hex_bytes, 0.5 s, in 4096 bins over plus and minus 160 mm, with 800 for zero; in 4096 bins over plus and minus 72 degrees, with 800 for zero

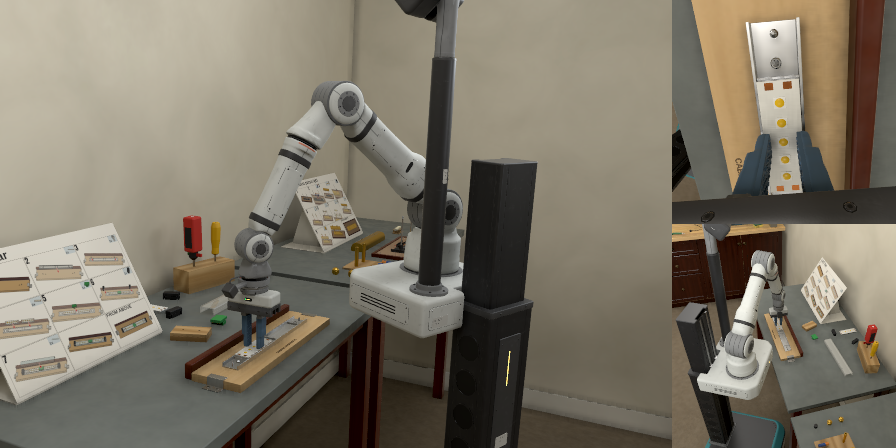R -167 543 1312, 1 100 0, -92 1 39, 22. Base. Camera 587, 1 20 98, 100 -3 0

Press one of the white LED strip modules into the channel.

800801888800800800CD7800800800
